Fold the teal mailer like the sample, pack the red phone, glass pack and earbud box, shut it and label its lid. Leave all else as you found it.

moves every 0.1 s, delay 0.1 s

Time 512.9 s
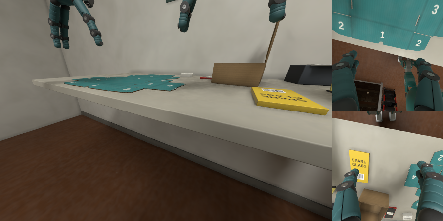C522 R527478309501600500406501533126t500425646i512574647m488574647e593432276 L438483342499600499595500467126t500575645i512426647m488426647e384437293 E519523

hold
R500498500 L500498500
R500493500e499504503 L500493500e500496500
R500486499e499503505 L500486500e500491500
R500480499501500500500e498497504 L500480500501500500500e500487500
R500475500e496492502 L500475499e500485501
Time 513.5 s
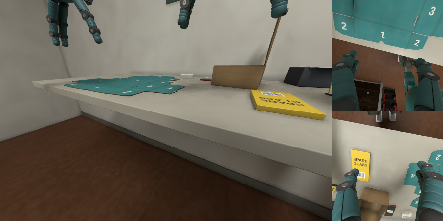C522 R527477309500600500406500533126t500425646i512574647m488574647e593436276 L438481342499600500595500467126t500575645i512426647m488426647e384438293 E519523

R500476500e496489501 L500475499e501483501
R500479500e496486499 L500478500e501482500
R500483500e497487499 L500483500e500483499
R500482500500500499500e497486498 L500482500e500483499
R500481500e497484497 L500481500501500500500e500482499
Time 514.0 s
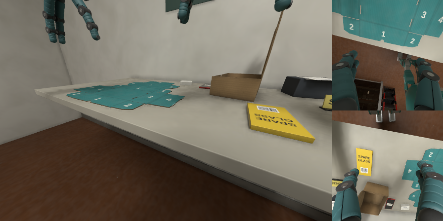C522 R527475308501600501405500533126t500425646i512574647m488574647e591440275 L438480340499600500595501467126t500575645i512426647m488426647e384440292 E519523

R500479499501500500500e497483496 L500479500e500481498
R500479499e498483496 L500479500e500481498
R500482499e497484496 L500481500e500482499
R500480500e496481494 L500480500e500480498
R500478500e495478492 L500478499e500478497
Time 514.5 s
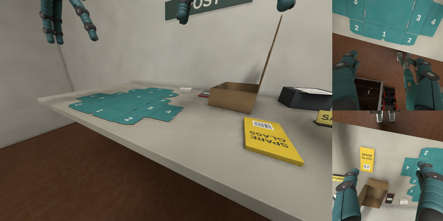C522 R526476306501600502405500533126t500425646i512574647m488574647e589443272 L437481339500600501595501467126t500575645i512426647m488426647e383442290 E519523

R500477500e494478491 L500477499e501477496
R499478499e494479490 L500478500500500500500e502479497
R500481500e493481489 L500480500e502482497
R500485501e492485488 L500485500e503485497
R501489501e491487486 L500489501e505487497
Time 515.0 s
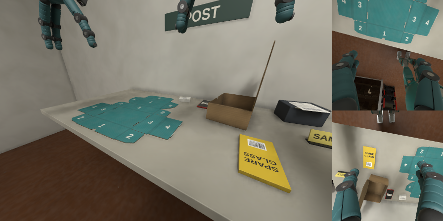C522 R525481304501600502405500533126t500425646i512574647m488574647e585448265 L437485337500600501595500467126t500575645i512426647m488426647e384447287 E519523

R501498501499500500500e492497491 L501498502498500500500e505496500
R501504502498500500500e495506498 L501504502498500501500e504503503
R501507502 Le502506504
L500499501
R499494499501500500500
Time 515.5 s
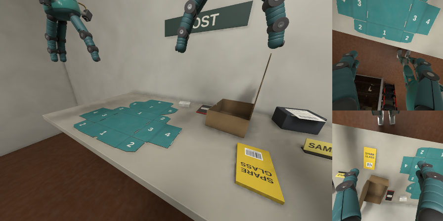C522 R526488304501600499405501533126t500425646i512574647m488574647e581454261 L437492337499600498595501467126t500575645i512426647m488426647e386452287 E519523

R499496498
E496500
E477501
E446502
L500498500 E413503
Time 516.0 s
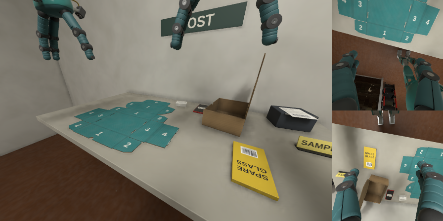C522 R522487305501600500404501528126t500425646i512574647m488574647e580454266 L431492334499600499596501472126t500575645i512426647m488426647e383452281 E516523

E386503
R500499500 E375504
E380504
E401503
E436502
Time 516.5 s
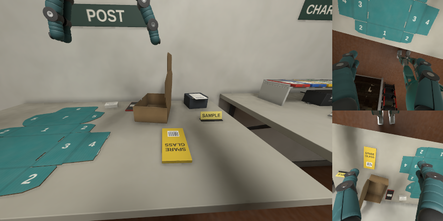C524 R473487304501600500405501469126t500425646i512574647m488574647e544453303 L382491276500600499595501531126t500575645i512426647m488426647e372451206 E481524

hold
hold
hold
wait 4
B500501500
B500503499
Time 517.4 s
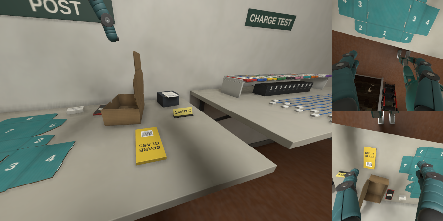C524 R461486298501600500411501454126t500425646i512574647m488574647e530453309 L376491256500600499589501546126t500575645i512426647m488426647e377451185 E472524

B500506498
B500509498
B500511498
B500514497
B499516496
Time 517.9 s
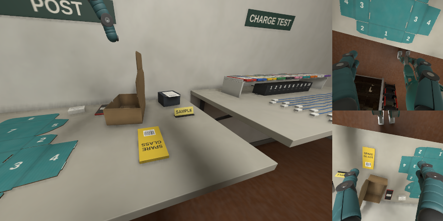C524 R461486298500600500411501454126t500425646i512574647m488574647e530453309 L376491256500600499589501546126t500575645i512426647m488426647e377451185 E472524

B499519495
B500521494
B500523494
B500525494
B500527493
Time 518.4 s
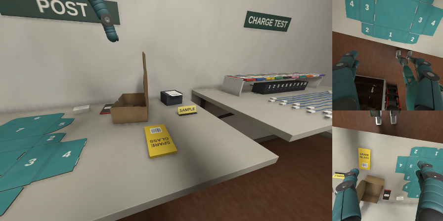C524 R461486298500600500411501454126t500425646i512574647m488574647e530453309 L376491256500600499589501546126t500575645i512426647m488426647e377451185 E472524

B499529493
B499531493
B500533492
B500534491
B499536491
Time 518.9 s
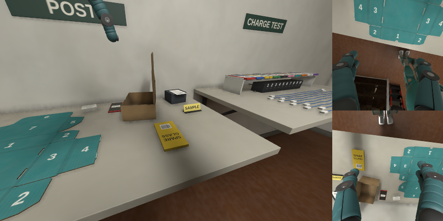C524 R461486298500600500411501454126t500425646i512574647m488574647e530453309 L376491256500600499589501546126t500575645i512426647m488426647e377451185 E472524

B499537491
B500537491
B500538490
B500539490
B499540490
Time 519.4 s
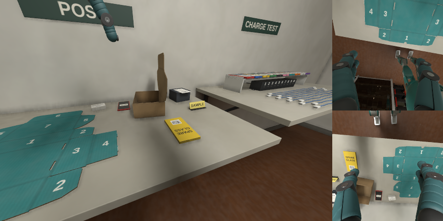C524 R461486298500600500411501454126t500425646i512574647m488574647e530453309 L376491256500600499589501546126t500575645i512426647m488426647e377451185 E472524

B499540490
B500539490
B500539490
B499539490
B499539491
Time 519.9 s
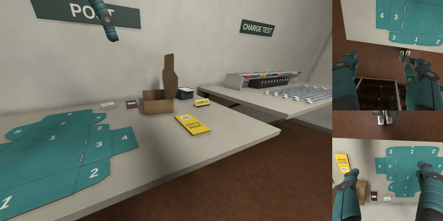C524 R461486298500600500411501454126t500425646i512574647m488574647e530453309 L376491256500600499589501546126t500575645i512426647m488426647e377451185 E472524

B500539491
B500538491
B500537491
B499535491
B499534491
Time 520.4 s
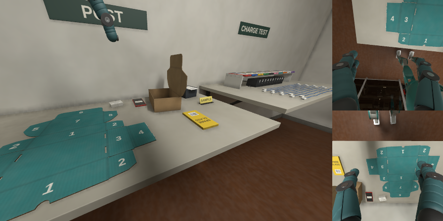C524 R461486298501600500411501454126t500425646i512574647m488574647e531453309 L376491256500600499589501546126t500575645i512426647m488426647e378451185 E472524

B500533491
B500531492
B499529493
B499528493
B500526494
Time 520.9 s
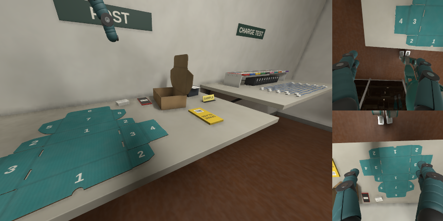C524 R461486298501600500411501454126t500425646i512574647m488574647e531453309 L376491256500600499589501546126t500575645i512426647m488426647e378451185 E472524

B500523494
B500521495
B500519495
B500517496
B499514496
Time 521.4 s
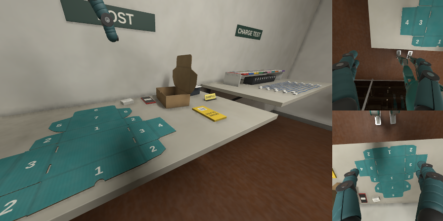C524 R461486298501600500411501454126t500425646i512574647m488574647e530453309 L376491256500600499589501546126t500575645i512426647m488426647e378451185 E472524

B499511497
B500509498
B500507499
hold
hold
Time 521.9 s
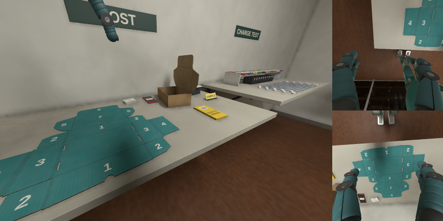C524 R461486298501600500411501454126t500425646i512574647m488574647e530453309 L376491256500600499589501546126t500575645i512426647m488426647e377451185 E472524

hold
hold
hold
hold
hold
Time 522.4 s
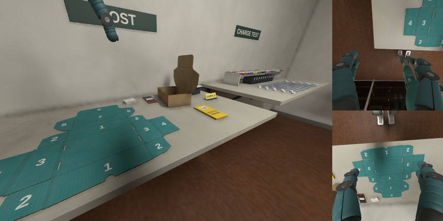C524 R461486298500600500411501454126t500425646i512574647m488574647e530453309 L376491256500600499589501546126t500575645i512426647m488426647e377451185 E472524

hold
E504501
E523505
E553511
E581517
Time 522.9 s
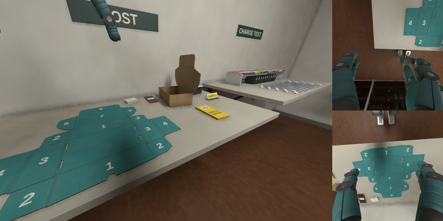C524 R463486299501600500410501456126t500425646i512574647m488574647e533453309 L377490260500600499590501544126t500575645i512426647m488426647e376451188 E474524

E594520
E585519
E557513
hold
hold
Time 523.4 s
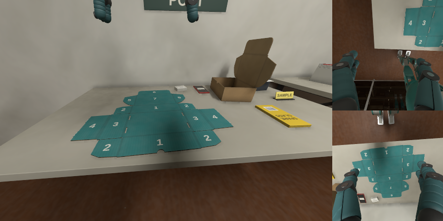C529 R496484309501600500400501497126t500425646i512574647m488574647e564451289 L401488308499600499600501503126t500575645i512426647m488426647e372449243 E498530

hold
hold
hold
hold
R501503505501506502500t500503500i500497500m500497500e506497499 L511501504502498496500t500497500i500503500m500503500
R503506510502514504500t500512500i500489500m500489500e513492497 L525502509503494490500t500488500i500512500m500512500
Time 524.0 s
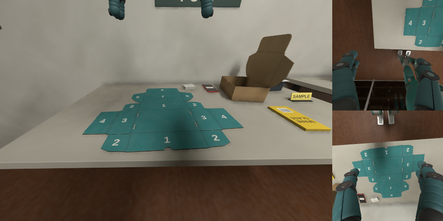C530 R499484309500600500400500502126t500425646i512574647m488574647e566450286 L405488312500600499600500500126t500575645i512426647m488426647e373449248 E500530

R506510517503524508500i500488500m500488500e521490496 L543502514504490482500t500488500i500512500m500512500
R507513523503533511500t500510499i500489499m500489499e525498496 L558500518505486475500t500490500i500511500m500511500
R511516527503539513500t500507499i500490499m500490499 L568495518502483470500t500493500i500511500m500511500
R513516529503542514500t500506500i500489500m500489500 L571487517499481466500t500494500i500511500m500511500
R516516530502544515500t500506500i500488500m500488500e527522496 L570480515495479464500t500494500i500511500m500511500
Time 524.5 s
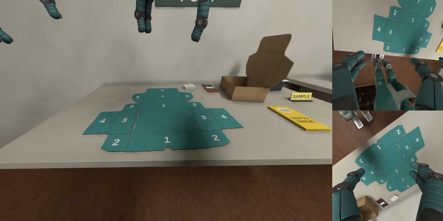C530 R503491321485598510418482554100t500440645i512557646m488557646e577449285 L435487320540591509589459522100t500560646i512443647m488443647e375453253 E500530

R519516530501544516500t500506500i500487500m500487500 L565474513491478463500t500494500i500511500m500511500
R522515529500543517500t500507500i500488500m500488500 L559468512487479463500t500493500i500511500m500511500
R524514529500543517500t500508500i500488500m500488500 L553464512484480462500t500492500i500511500m500511500
R527513528500542518500t500509500i500488500m500488500 L545460512480480462500t500491500i500512500m500512500
R530512527500542519500t500509500i500488500m500488500 L538458513477481462500t500491500i500512500m500512500
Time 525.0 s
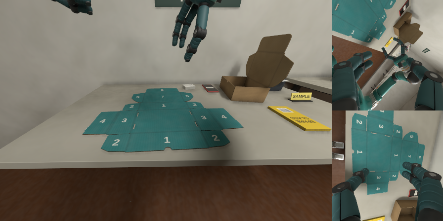C530 R514499337472591530492467594072t500450646i512539647m488539647e591460281 L469470327584551518530428563073t500550646i512459647m488459647e378461258 E500530

R533512525500541519500t500509500i500488500m500488500 L529457515475483462500t500491500i500512500m500512500
R535512524500541520500t500509500i500495500m500495500e526514485 L521458517472484461500t500492500i500505500m500505500e504512505
R538511522500540521500t500512500i500495500m500495500 L512460520470486461500t500489500i500506500m500506500
R540509520501538521500t500512500 L505464522468487461500t500488500
R540508517502535520500t500505500i500499500m500499500 L498469525466488461500t500491500i500501500m500501500
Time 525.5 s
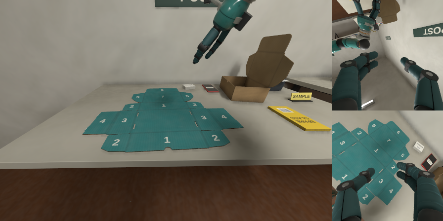C530 R533504351471580553569479569046t500465646i512527647m488527647e606469273 L481446337594499534467474591047t500536646i512471647m488471647e381468262 E500530

R537506514502531518500t500507499i500493499m500493499 L492475526466490462500t500492498i500508498m500508498
R529504509502524514500t500503500i500499500m500499500 L487482528465491461500t500496500i500502500m500502500
R519503506502516510500t500508498i500495499m500495499 L483490529465491461500t500491498i500507499m500507499
R509502503501508505500t500516495i500490497m500490497 L479499530465492461500t500499500i500498500m500498500
Rt500501500i500502500m500502500 L477508530464492460500i500498500m500498500
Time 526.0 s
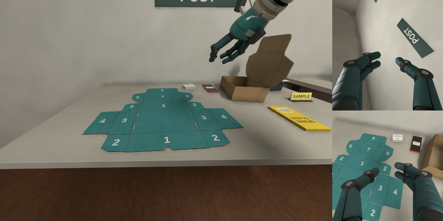C530 R549507357478571567595500531031t500474645i512523646m488523646e614476265 L475435353572470563464561571030t500524645i512477646m488477646e383473264 E500530

L476517528464492461500
Ri500507502m500507502 L476525525464492461500
L477533521465491462500
L479541518464490462500e511522503
L482548512464489463500e512522503
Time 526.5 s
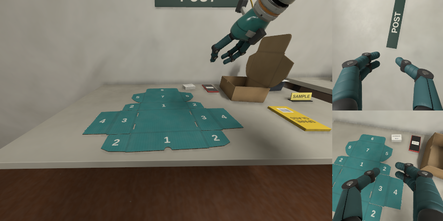C530 R549507357478571567595500530034t500474645i512525647m488525647e615477265 L461449367540483590521597509034t500526645i512475646m488475646e388484266 E500530

L484552506465488464500e513524502
L487558500465487465500e514525501
L490559493465486467500e515523501
L494560485465485469500e515522500
L497562478464483471500e515520500
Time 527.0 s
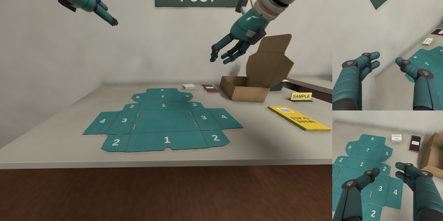C530 R549507357478571567595500530034t500474645i512525647m488525647e614477265 L453480368520528594578553467034t500526645i512475646m488475646e395497267 E500530

L499556473466483476500
L500550471469484480500
L501536475477488487500
L501523482485492492500
L501511491492496496500
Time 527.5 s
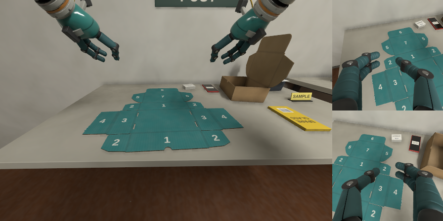C530 R549507357478571567595500530034t500474645i512525647m488525647e614477265 L453506353515568572597503477034t500526645i512475646m488475646e402507266 E500530

L500504497
hold
hold
R499514503501499500500 L499514504501501500500
R497531507502497501500e498514499 L499530508502502500500
R495545510502496501500e496522498 L499544510503503499500
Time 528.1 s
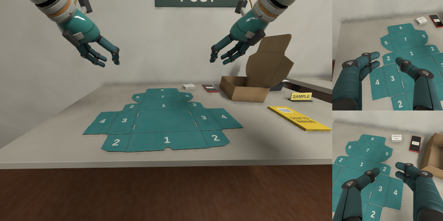C530 R549509358478570568595500531034t500474645i512525647m488525647e614478265 L453511352516570569598500478034t500526645i512475646m488475646e402509265 E500530

R495550512504496501500e493527498 L499549512504503499500
R495555511504496502500e491530498 L498553512504503499500
R495555511504496502500 L499554512504504499500
R496554511 L500554511503503499500e505516487
R498551510502499500500 L499550510502501500500e506512491
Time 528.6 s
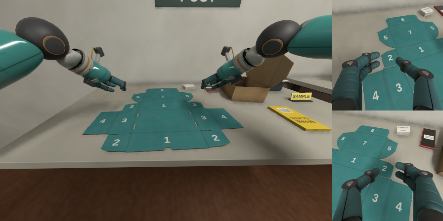C530 R546536364471565570592501538034t500474645i512525647m488525647e610492264 L453538358521566572596500472034t500526645i512475646m488475646e404520255 E500530

R499543507501499500500 L499542507
R500531504 L500532503
R500520501 L500520501
R500512500 L500512500
R500505500
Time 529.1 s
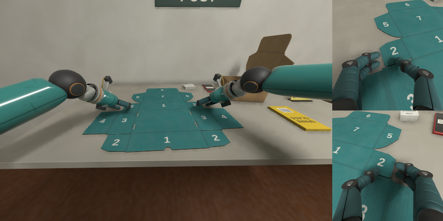C530 R545557367469564570592500540034t500474645i512525647m488525647e603502264 L453558362522564573596500471034t500526645i512475646m488475646e407525252 E500530

Lm500499501
Lm500499501
hold
R500504499m500501501
R500503496 L500504496499500499500m500498501
R501502492m500501501 L500503492
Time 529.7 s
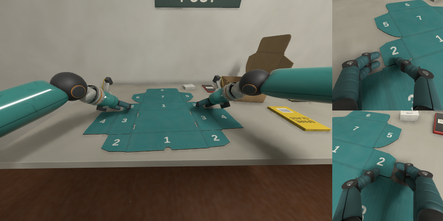C530 R545557367470564571592499540034t500474645i512525647m488525646e603503264 L453558362522564574596501471034t500526645i512475646m488475646e407526252 E500530

R502502483498501500500 L499502484498500500500m500499501
R502502475497501499500e515501487 L500501476497500500500
R502502467496501499500e518500485 L501501470496501500500
R502502462495502499500e519500482 L501502466495501501500m500501500
R502502461495502499500 L501502465494501501500m500502500
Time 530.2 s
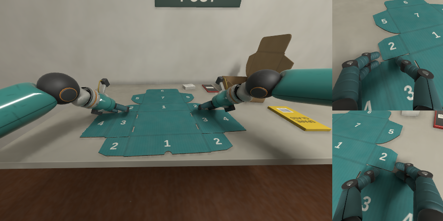C530 R545557357471566570592499539035t500474645i512525647m488527647e609504259 L453557352522565572595501470035t500526645i512475646m488472647e404528246 E500530

R502502462494501498500m500499499 L501502466494501501500
R502502463494501498500 L501503467494501501500m500503500e488501485
R501502462495502499500 L501503467494501501500
R501502462495502499500m500499500 L501503466494501501500
R501502463495502498500m500498500e512497487 L501503467494501501500
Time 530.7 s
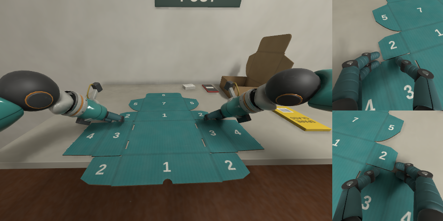C530 R546557337475572565593500537035t500474645i512525647m488526646e617505250 L454557335522572566595501468035t500526645i512475646m488474647e398529237 E500530

R502502469495501499500 L501503471495501501500
R501502476496501499500 L501503477495500501500
R501502485 L501503486m500502499
hold
hold
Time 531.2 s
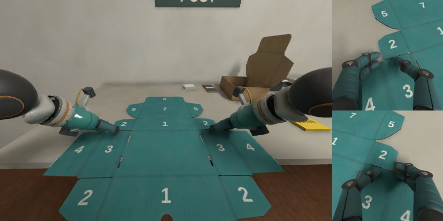C530 R546557323478576561594499535034t500474645i512525647m488525646e621504245 L454557322521576562594501467035t500526645i512475646m488474647e395530231 E500530

hold
R501499500m500499501 L499495500499501499500m500502500
R501495501 L499487500499502499500
R503488503499500501500 L502480493501508498500m500501500
R505482506499500502500 L507480481503516497500m500499500e477485490
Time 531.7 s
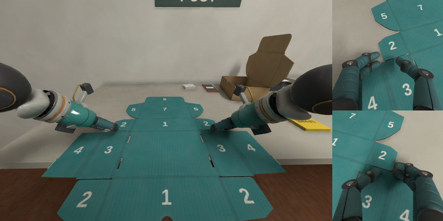C530 R547555323478576561594500535034t500474645i512525647m488525647e621503245 L454553322524576560593500464034t500526645i512475646m488476646e394529232 E500530

R507479507499499504500m500501500 L512487466505524496500
R510478508498498507500 L516494454505530495500
R514481509497498511500 L519498450505532494500
R518483510496497514500 L521498450506532494500
R521485510496496517500 L522500452505530494500
